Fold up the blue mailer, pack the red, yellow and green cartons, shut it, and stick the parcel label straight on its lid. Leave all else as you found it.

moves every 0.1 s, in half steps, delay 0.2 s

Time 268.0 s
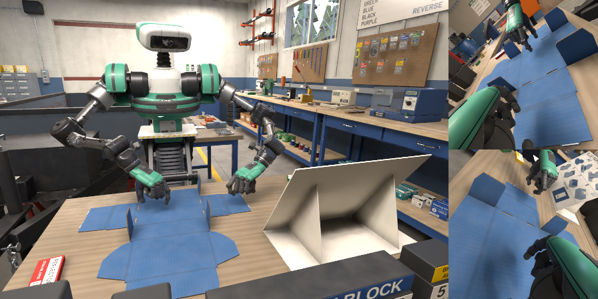C516 R442602441499600501600501491046t515505623i515589624m506544574r490540566l479539559e349552486 L516603453485599492584517551029t516483607i516423608m506456574r490460566l479461559e548543548

L500500500
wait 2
Rt500498501i501503501m500500504r500500501
Rt500493501i503508501m499503520r500499514l500499504
Rt500489501i505513501m498525542r498511539l500500526
Rt500488500i505511500m498548544r497539553l497523546
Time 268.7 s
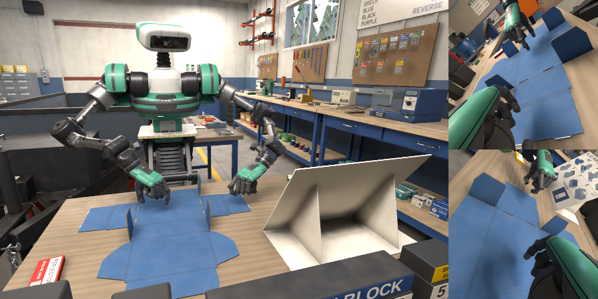C516 R442602441499600501600501491048t515504623i515590624m506544575r490540566l479539559e349552486 L517604454485599492584517551029t516483607i516423608m506456574r490460566l479461559e548543549

Rt500491499i503507499m499557528r496564539l491558539
Rt500495499m500533510r499549516l493557518
Rm500519500r501524501l496538498
Rr501512498l500517494
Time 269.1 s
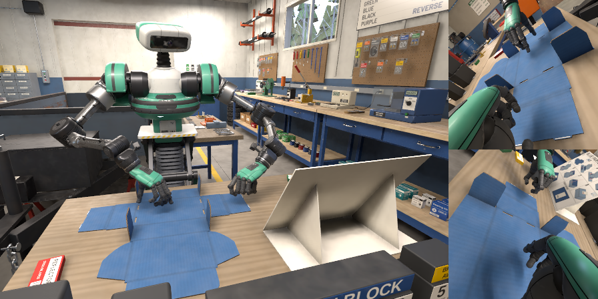C516 R442602441499600501600501491096t515489623i520605625m504595626r487588624l473577609e349552486 L517604454485599492584517551029t516483607i516423608m506456574r490460566l479461559e548543549

R502502502 L500502500
R516518507500498498500l500505498 L500518500
R527534513 L500534502
R523538512 L500536502502502498500
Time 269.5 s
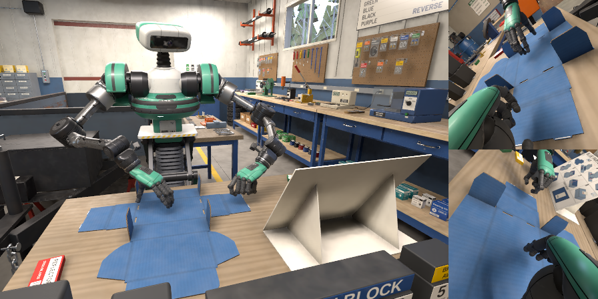C516 R443602441499600501600501491096t515488623i521605624m504606625r488605622l472603603e349552486 L517604454485599492584517551029t516483607i516423608m506456574r490460566l479461559e548543549

R511532506 L500526500
R502524502 L495512497500500500500
R498528500 L491506498
Rm500504501 L489502496
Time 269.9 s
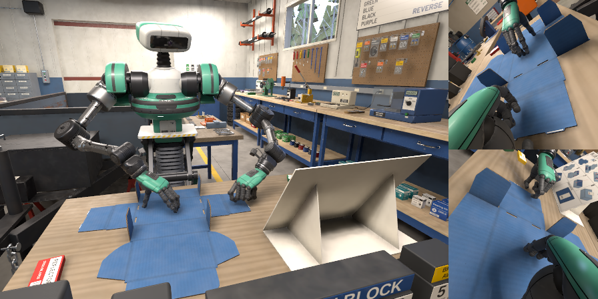C516 R447607443502600500600498492096t515488623i521605624m504603624r487607622l472603603e352555487 L517610454486599493585516550029t516483607i516423608m506456574r490460566l479461559e546546548

Rm499505501 L489500494
R496526501 L492498493t499500500
Rm499507502 L492496493
Rt500502501 L489488494
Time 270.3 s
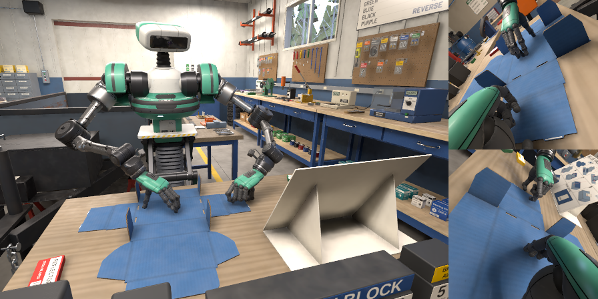C516 R447608443503600499600497492096t515486623i521605624m505602624r487607622l472603603e352555487 L515610454486599493585516551030t516484607i516423608m506456574r490460566l479461559e546546548

Rm499509501 L484476491t500498499
Rt500503501m498510501 L478464490t501497498
Rm498511500 L471456488
Rm498512500 L462452485t502495497
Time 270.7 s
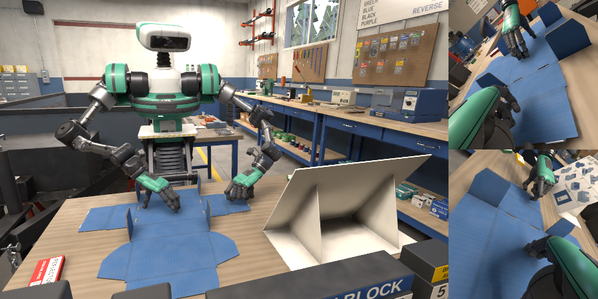C516 R447608443504600499600496492096t515487623i521605624m505602625r487607622l472603603e352555487 L514608454486599493585516551032t515487608i516423608m506456574r490460566l479461559e546545548

Rt500503501 L452450483t502494497
Rm498513499 L445450483t502493497e506486489
Rm499511499 L445454483t501494497
Rm499508499 L450456484t501498499
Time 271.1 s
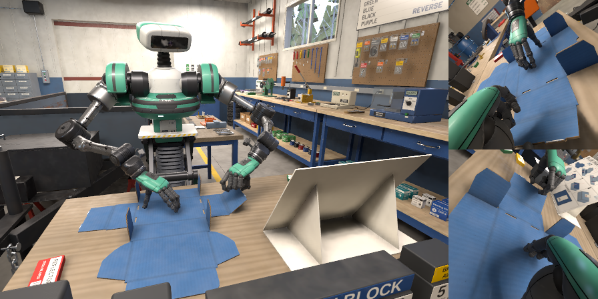C516 R447608443504600499600496492096t515487623i521605624m504606626r487607622l472603603e352555487 L508596453487599493585515551030t516484607i516423608m506456574r490460566l479461559e548542546

Rt500503501 L452452485i500502500
Rm499500501 L450456486t500499501i501503499
Rm499497501 L450464486t499500501i500502500
Rt499504501i501501500m500495502 L446470485t499499501i500502500
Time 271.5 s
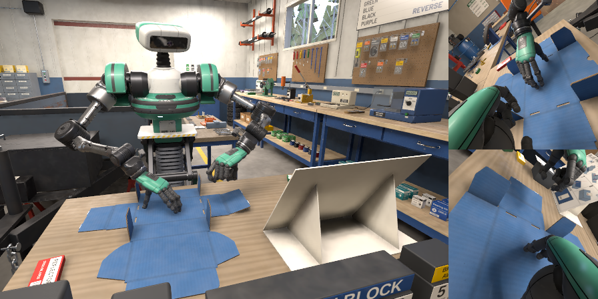C516 R447608443502600500600498492096t516487623i521605624m503615624r487607622l472603603e352555487 L498587450486599493585516551025t517480605i516423608m506456574r490460566l479461559e548541544

Rm500493502 L446476485t500493499i501508498m500500497r500500498l500500498
Rm500492502 L442484486t501497500i501504500m499500500r500500501l501500500
R495524503m501490502 L442492486i501504501m500500501r500500501l500500501
Rt499506502m501489502 L439500484t501499501i500502502
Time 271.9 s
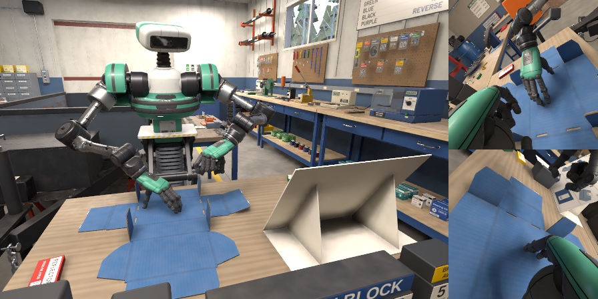C516 R447608443502600500600498492096t515486622i521605624m503615624r487607622l472603603e352555487 L485580448486599493585516551018t516476606i517430606m506456573r490460565l478461558e545542537

Rm501488502 L439506484i500504500
Rt500507502m501486503 L439514484t500497500i500504500
Rt500508502i501502499m501485503 L444512487t500501500i500498500
Ri501503499m502483504 L463486491
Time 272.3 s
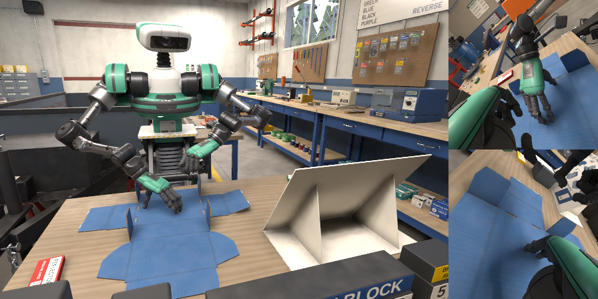C516 R448608443502600500600498492096t515485622i521605625m503614623r487607622l472603603e352555487 L474580445486599493585516551016t517475607i517432608m506456574r490460566l478461560e541544532

Rt500509503m502482504 L484452493e503482483
Rm502481504 L497436495
Rt499510503m501481504 L499440496
Ri499499500m502481503 L497454496
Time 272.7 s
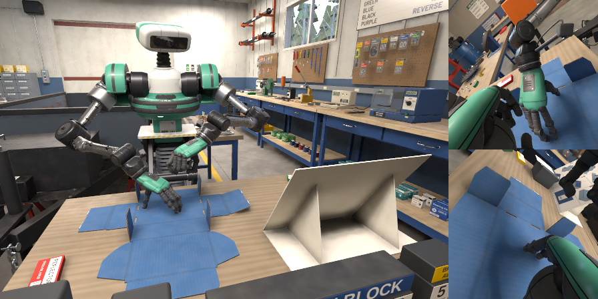C516 R448608443503600500600497492096t515486622i522606624m503612624r487607622l472603603e352555487 L466576443486599492585516551017t517475607i517431608m506456574r490460566l478461560e538544527

R490520502t499510503 L495474497502500500500t499503500i499498500
R478496501m502482503 L493518506508500490500t498508500i499492499
R460468496503498505500 L489562515514500479500t497513507i498487507
R448450486m500489501e458468496 L487588515512500481500t499514513i499484515
